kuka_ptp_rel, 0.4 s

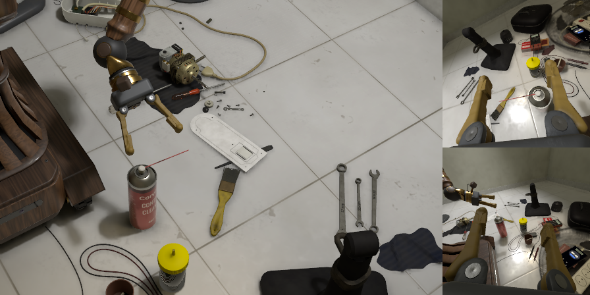R joints 77 38 35 100 77 -50 8, 384 -81 423, 34 93 -15, 86 -37 -36, 100. L joints 17 60 95 104 123 -56 -61, 364 315 314, 90 -3 -43, -8 -99 -10, 100. Torso joints 33. Camera 1087 -131 1371, -47 41 -78, 58 81 8

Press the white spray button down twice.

L: PTP_REL {A1 -7.23, A2 -3.60, A3 7.37, A4 0.76, A5 6.44, A6 0.45, A7 -3.92}
